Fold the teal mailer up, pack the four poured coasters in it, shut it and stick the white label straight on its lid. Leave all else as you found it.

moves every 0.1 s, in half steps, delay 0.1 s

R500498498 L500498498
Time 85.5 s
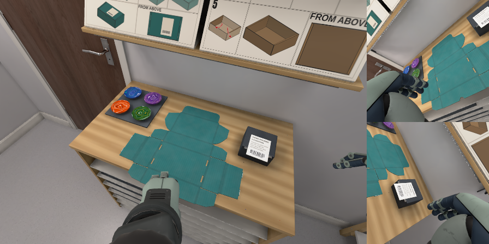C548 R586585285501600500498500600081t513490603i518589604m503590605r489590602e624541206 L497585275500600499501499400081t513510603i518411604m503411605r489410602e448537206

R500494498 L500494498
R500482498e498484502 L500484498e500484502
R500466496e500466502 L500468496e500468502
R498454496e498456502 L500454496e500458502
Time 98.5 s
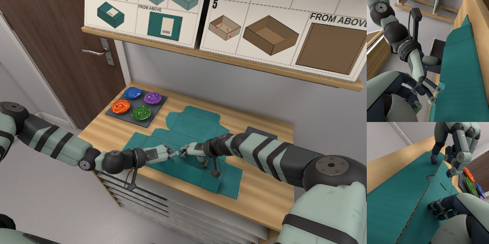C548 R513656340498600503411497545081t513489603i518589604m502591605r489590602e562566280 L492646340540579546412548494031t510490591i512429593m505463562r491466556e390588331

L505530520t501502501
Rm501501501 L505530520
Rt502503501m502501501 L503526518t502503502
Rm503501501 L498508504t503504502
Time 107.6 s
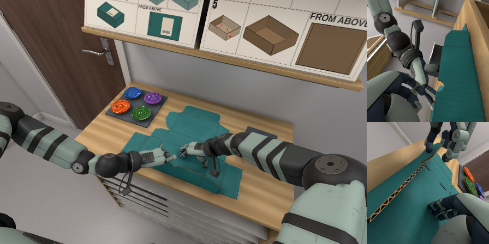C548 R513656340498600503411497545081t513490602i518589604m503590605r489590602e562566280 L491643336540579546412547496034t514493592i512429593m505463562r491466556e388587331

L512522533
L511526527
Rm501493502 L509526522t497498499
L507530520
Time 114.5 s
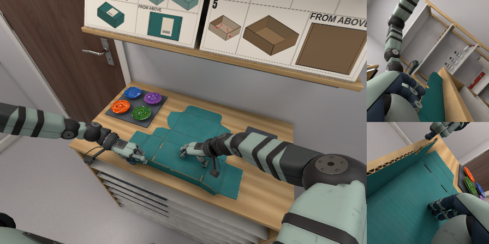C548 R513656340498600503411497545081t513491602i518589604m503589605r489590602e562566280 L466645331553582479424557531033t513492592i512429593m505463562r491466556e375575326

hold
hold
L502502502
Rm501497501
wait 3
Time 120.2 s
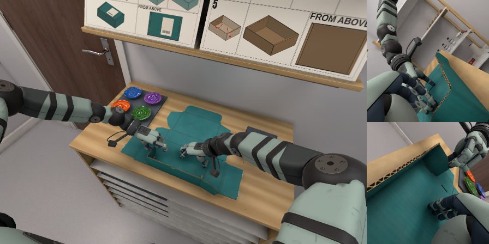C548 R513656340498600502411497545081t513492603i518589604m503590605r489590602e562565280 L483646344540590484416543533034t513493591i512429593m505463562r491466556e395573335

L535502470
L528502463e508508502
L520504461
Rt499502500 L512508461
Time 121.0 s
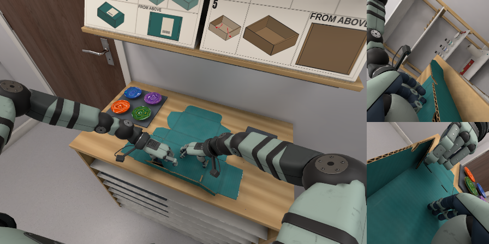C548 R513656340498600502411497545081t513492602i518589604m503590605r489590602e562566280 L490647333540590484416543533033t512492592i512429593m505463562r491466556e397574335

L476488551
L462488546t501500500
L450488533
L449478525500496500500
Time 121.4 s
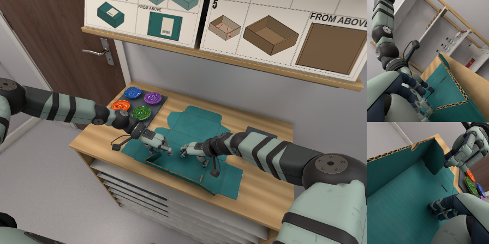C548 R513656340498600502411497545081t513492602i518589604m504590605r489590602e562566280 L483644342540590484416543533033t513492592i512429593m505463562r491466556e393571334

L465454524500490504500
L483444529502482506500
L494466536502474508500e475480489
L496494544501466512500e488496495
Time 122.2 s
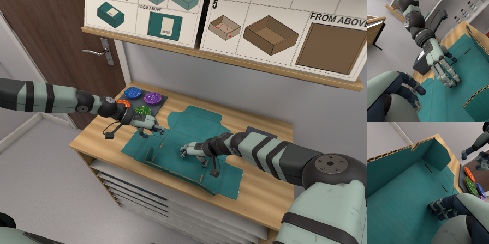C548 R513656340498600502411497545081t513492602i518589604m503590605r489590602e562566280 L477638359531595501405531498033t513492592i512429593m505463562r491466556e385565331

L503530562505464514500
L505538566505464514500
L505544568507464514500
L505544570507464514500
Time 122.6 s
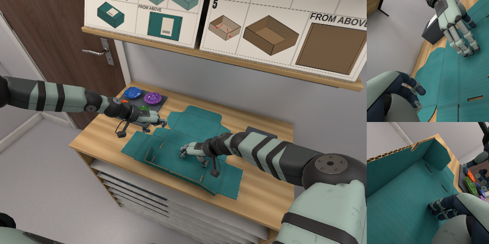C548 R513656340498600502411497545081t513492602i518589604m503590605r489590602e562565280 L478645373520597511406522473033t513492592i512429593m505463562r491466556e392567334

L507548568507466514500
L507548556507472512500
L505548530504484508500e534536506
L502538508
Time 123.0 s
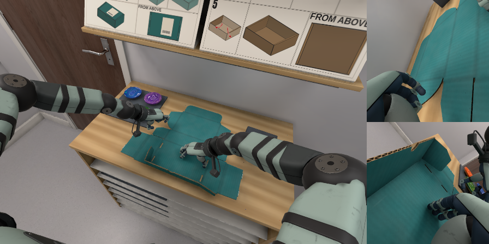C548 R513656340498600502411497545081t513492602i518589604m504590605r489590602e562566280 L479655385509598517412516455033t513492592i512429593m505463562r491466556e402572336

L500520500
hold
Rm500499502 L500504500
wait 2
Lt500501501
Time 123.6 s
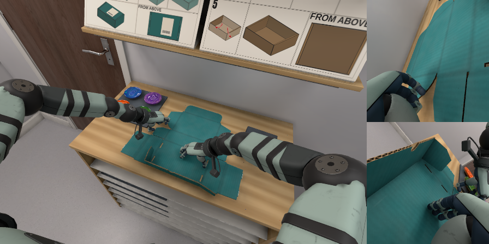C548 R513656340498600503411497545081t513492602i518589604m503590605r489590602e562566280 L479657385508598518412516455033t513492592i512429593m505463562r491466556e403574337

hold
hold
hold
hold
Lt500501501
hold
hold
Rm500499501
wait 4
L498508502
L498512502
Lt500501501
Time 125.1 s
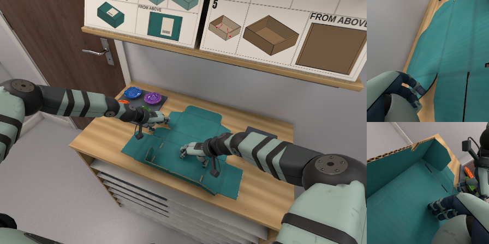C548 R513656340498600503411497545081t513492602i518589604m503590605r489590602e562566280 L479657385509598518412516455033t513492592i512429593m505463562r491466556e403574337

L500512500
Rt500502501 Lt500502502
hold
Rm501498502 Lt500502502
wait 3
Rt500502500
hold
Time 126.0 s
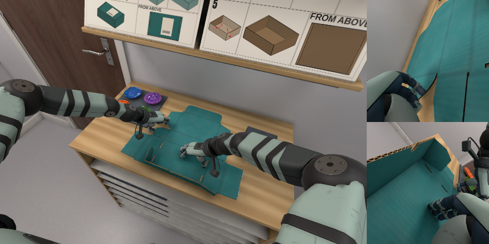C548 R513656340498600503411497545081t513492603i518589604m503590605r489590602e562566280 L479657385508598517412515455033t512492592i512429593m505463562r491466556e403574337

hold
Rm500499502
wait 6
Lt501501502
Rm501498501
hold
hold
Rt501502500
hold
hold
hold
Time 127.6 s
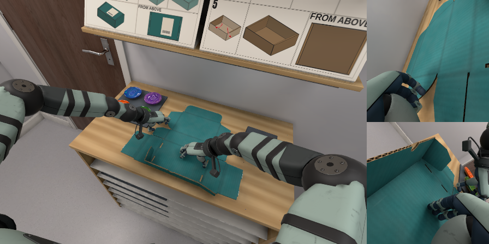C548 R513656340498600503411497545081t513492602i518589604m503590605r489590602e562566280 L479657385508598517412515455033t513492592i512429593m505463562r491466556e403574337

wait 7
Rm500497502
hold
hold
L502508498
L506506494
Rt500502501 L506506494t501500502
L504506496498500496500
L502504498493500484500t503499501
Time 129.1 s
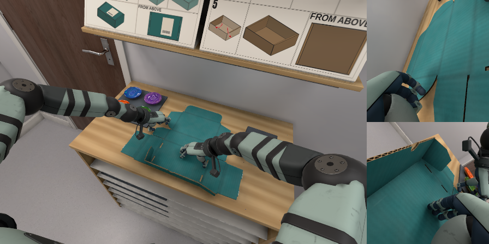C548 R513656340498600503410497545081t513491602i518589604m504589605r489590602e562566280 L480657384509598517412516455034t510493593i512429593m505463562r491466556e403574337

L498502498487500471500t504499501
L498502500484500463500
L498502500484500461500t505499500
L498502498484500463500t506498500
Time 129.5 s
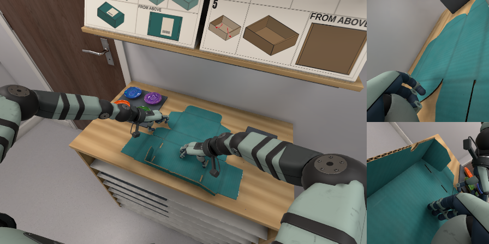C548 R513656340498600503411497545081t513491603i518589604m503589605r489590602e562566280 L479656384531595507418531452034t510493593i512429593m505463562r491466556e397579335

L500502498484500463500
Rm500499502 L502502498484500461500t506498500
L504502498484500463500t506498500
L506502496489500471500t507498500
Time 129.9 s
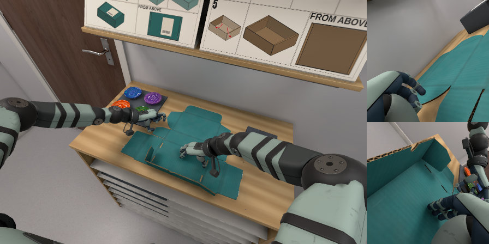C548 R513656340498600503411497545081t513491603i518589604m503589605r489590602e562566280 L479654385554584497427545448033t513492592i512429593m505463562r491466556e394588333

L506498496493500480500
L508494496
Rm500500502 L510490496
L512486493
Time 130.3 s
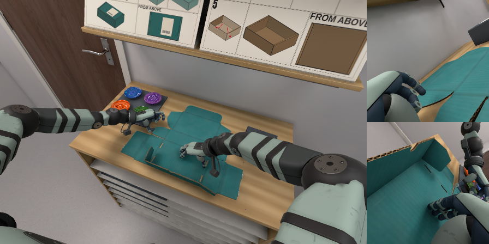C548 R513656340498600503411497545081t513491603i518589604m504589605r489590602e562566280 L478653385560579495431549447033t513492592i512429593m505463562r491466556e393590332

L514484493
L516484493t504499501
Rt499503500m499501501 L516484491
L518484491498500498500
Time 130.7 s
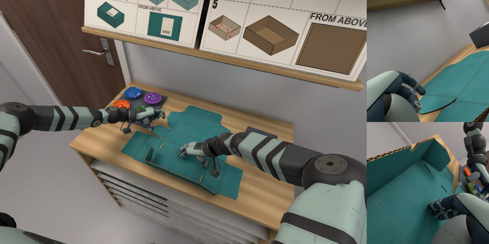C548 R513656340498600503411497545081t513491603i518589604m504589605r489590602e562566280 L479650384561579495431549447033t513492592i512429593m505463562r491466556e392588332

L522482491
L523482489
L525484487
L526482491
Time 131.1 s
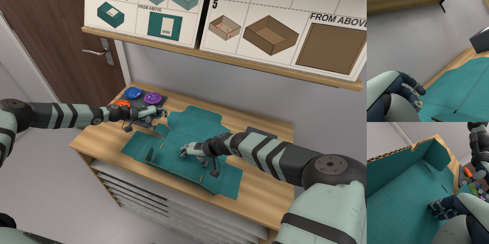C548 R513656340498600503411497545081t513492602i518589604m503590605r489590602e562566280 L483646382561579494431549447033t516492593i512429593m505463562r491466556e392586333

L524480493t501499500e502496500
Rm500500502 L526484491t500499499
L529488489t499499499
L533490486
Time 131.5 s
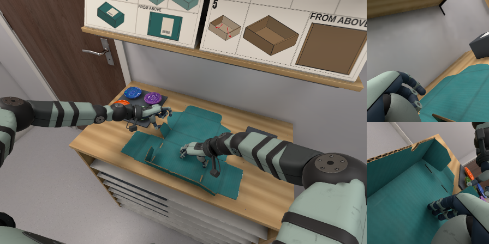C548 R513656340498600503411497545081t513492602i518589604m503590605r489590602e562565280 L489642380561579494431549446033t516492592i512429593m505463562r491466556e393585333

L533496486t498500500
L535504484
L535512484
L533520486t499500500
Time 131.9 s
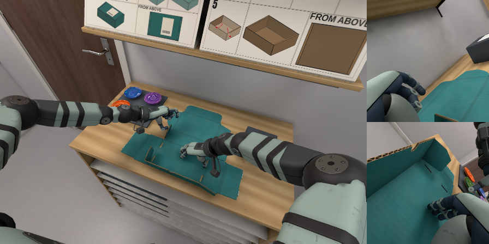C548 R513656340498600503411497545081t513492602i518589604m503590606r489590602e562565280 L496642377561579494431549446033t514491592i512429593m505463562r491466556e397585334

L529524489
Rm500499501 L526528491
L522528491t499500500
L516524493
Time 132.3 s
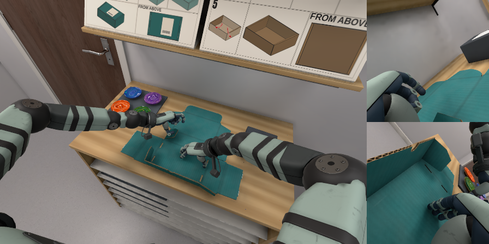C548 R513656340498600503411497545081t513492602i518589604m503590605r489590602e562565280 L502648374561579494431549446032t513491592i512429593m505463562r491466556e402589334

L508516498t499501500
L504510500
L498500502
L484482507
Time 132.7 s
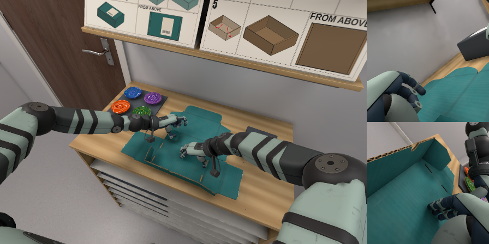C548 R513656340498600502411497545081t513492602i518589604m503590605r489590602e562565280 L503650374561579494431549446033t512492592i512429593m505463562r491466556e404590334

L469466516
L459468520
L457480520
L455494520
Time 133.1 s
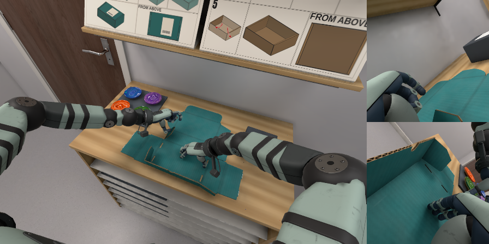C548 R513656340498600503411497545081t513492602i518589604m503590605r489590602e562565280 L495644377561579494432549446033t512492592i512429593m505463562r491466556e397585334

L451500520t501500500e470502491
L435494517500500502500
L420486510502500504500
Rm500498501 L422492498507500514500
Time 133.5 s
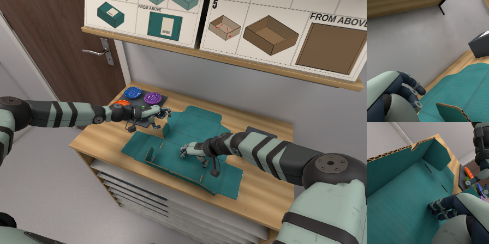C548 R513656340498600502411497545081t513492602i518589604m504590605r489590602e562565280 L481642381560580495431549447033t513492592i512429593m505463562r491466556e388583332

L433508487509502526500
L445516483512502531500
L451520482514500531500
L453522480514500531500
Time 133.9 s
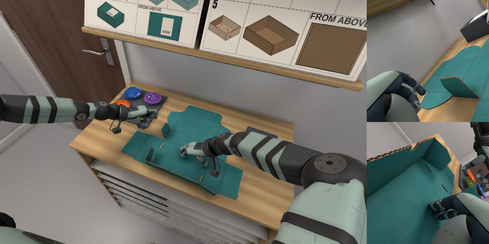C548 R513656340499600502411498545081t513492602i518589604m503590605r489590602e562565280 L468645377543590503422539451033t513492592i512429593m505463562r491466556e380575329

Rm500499502 L453524480514500531500
L453524480514500533500
L453524480512500531500e482486491
L457526482511502529500e486492491
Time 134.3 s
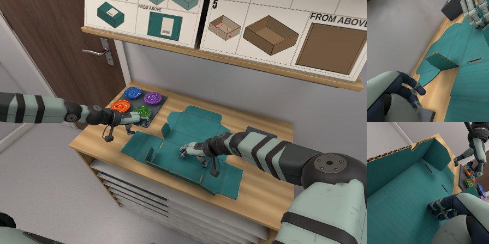C548 R513656340498600502411498545081t513492602i518589604m503590605r489590602e562565280 L457650373521597512415525454033t513492592i512429593m505463562r491466556e375571327

L461532484509502528500e492498494
L477534489507500518500e504506500
Rm500498503 L494534496
L500522500
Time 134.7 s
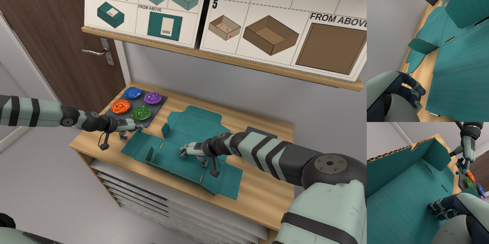C548 R513656340498600502411497545081t513492602i518589604m503590605r489590602e562566280 L451657371509598518412516455033t513492592i512429593m505463562r491466556e375572326

L502508500
hold
hold
Rm500498501
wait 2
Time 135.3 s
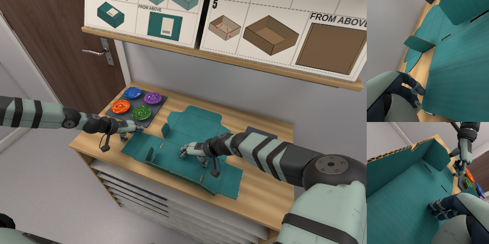C548 R513656340498600503411497545081t513492602i518589604m503590606r489590602e562566280 L451658371509598518412516455033t512492591i512429593m505463562r491466556e375572326

Lt500501501
hold
hold
Lt501501502
hold
hold
hold
Lt501501501
hold
Rt500502500
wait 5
L512506495
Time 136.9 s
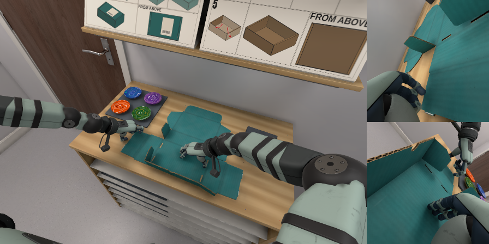C548 R513656340498600503411497545081t513492602i518589604m503590605r489590602e562566280 L451657371509598518412516455033t512492592i512429593m505463562r491466556e375572326

L524506493
L520506493
Rt500502501 L510506498498500496500
L502504500493500484500t503501500
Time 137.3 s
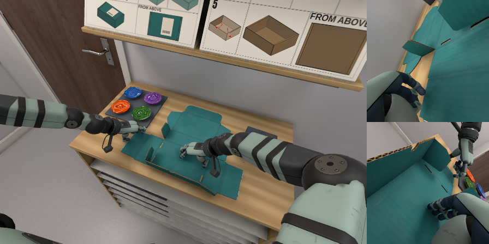C548 R513656340498600503411497545081t513492602i518589604m503590605r489590602e562566280 L454657370509598517412516455034t511493592i512429593m505463562r491466556e377572327

L500502500487500471500t504500500
L500500500484500463500
L500500500484500461500t505500501
L500500500484500461500
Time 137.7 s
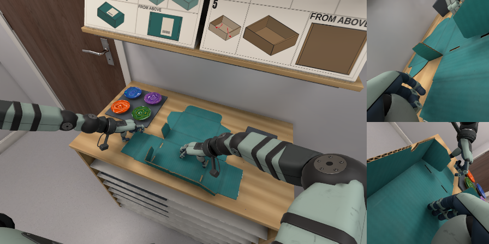C548 R513656340498600503411497545081t513491603i518589604m503589605r489590602e562566280 L454656371531595507417531453034t511493592i512429593m505463562r491466556e373576325

L502500500484500463500t505499501
L502502498484500461500t505499501
Rm500500501 L504502498484498463500t506499500
L504500498487498471500
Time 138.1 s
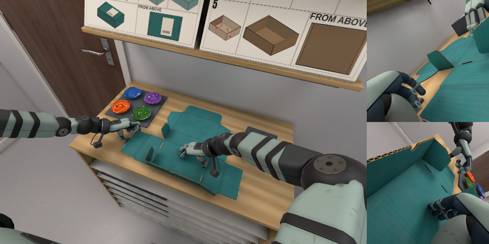C548 R513656340498600503411497545081t513491603i518589604m503589605r489590602e562566280 L453654371554584497427545448033t513492592i512429593m505463562r491466556e371582323

L506498498493500480500
L510494496
Rm500500502 L512490495
L514486495498500496500
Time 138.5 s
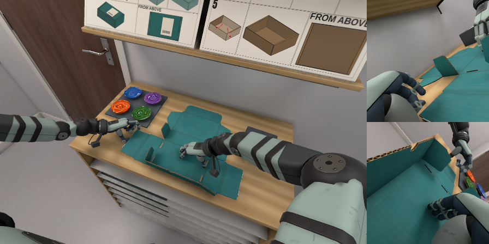C548 R513656340498600502411497545081t513491603i518589604m503589605r489590602e562566280 L453653371560579495431549447033t513492592i512429593m505463562r491466556e371584322

Rm500501502 L514482495
L516482493
L518482493
L520482493t504499501
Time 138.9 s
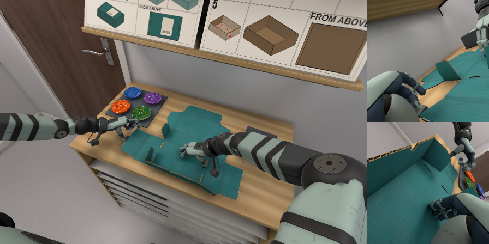C548 R513656340498600503411497545081t513491603i518589604m503589605r489590602e562566280 L453650370561579494431549447034t512493592i512429593m505463562r491466556e370582322

L524480491
L526480491
Rm500502502 L527480489
L531482486t505498501
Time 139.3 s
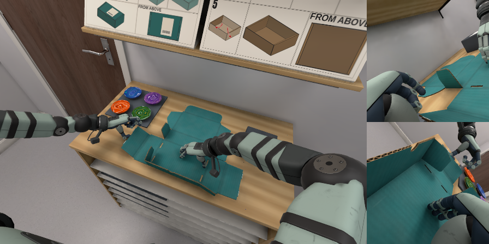C548 R513656340498600503411497545081t513491603i518589604m503589605r489590602e562566280 L457646369561579494431549447034t514492593i512429593m505463562r491466556e370580322

L522484493e498500498
Rm500501501 L492504504t501498500
L463528516t500498499
L459540518
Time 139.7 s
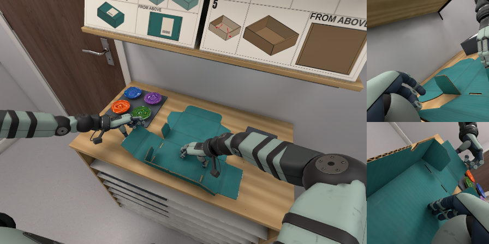C548 R513656340498600503411497545081t513492603i518589604m504590606r489590602e562565280 L456646369562579494431549447032t516491593i512429593m505463562r491466556e369581321

L471538513t499500499
L484526507t498501500
Lt497501500
Lt498501500
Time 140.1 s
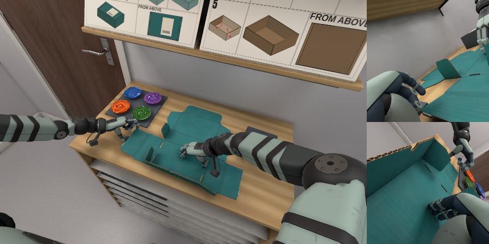C548 R513656340498600503411497545081t513492603i518589604m504590606r489590602e562565280 L452652371562578494432550447032t514491592i512429593m505463562r491466556e370584321

hold
Rm499501500
hold
hold
hold
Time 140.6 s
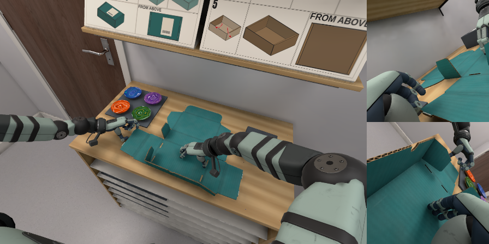C548 R513656340499600502411498545081t513492603i518589604m503590605r489590602e562565281 L452652371562578494432550446033t513492592i512429593m505463562r491466556e370584321

hold
hold
Rm500501502
hold
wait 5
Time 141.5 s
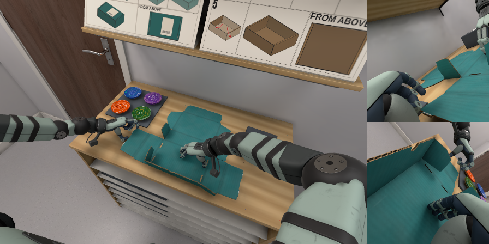C548 R513656340498600503411497545081t513492602i518589604m503590605r489590602e562565280 L452652371562578494432550446033t513492592i512429593m505463562r491466556e370584321

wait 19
Rt499502500
hold
hold
hold
hold
hold
hold
hold
hold
hold
hold
hold
hold
hold
Rt500502500
hold
hold
hold
hold
hold
hold
hold
hold
hold
hold
hold
hold
hold
Rm500500502
hold
hold
hold
hold
L504508502
L510512500500500502500
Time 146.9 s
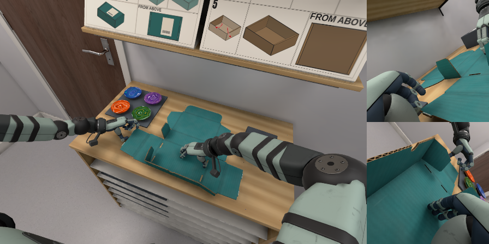C548 R513656340498600503411497545081t513492602i518589604m504590606r489590602e562566280 L452652371562578494432550446033t513492592i512429593m505463562r491466556e370584322

Rm499499501 L522508493
L531498486
L527480489
L522462491
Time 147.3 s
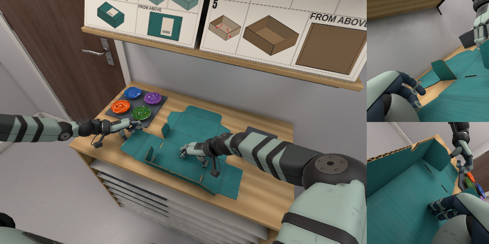C548 R513656340498600503410497544081t513492602i518589604m503590605r489590602e562566280 L457652369561579494431549446033t513492592i512429593m505463562r491466556e372584323

L520450493
L524446491
L529446489
L535450486
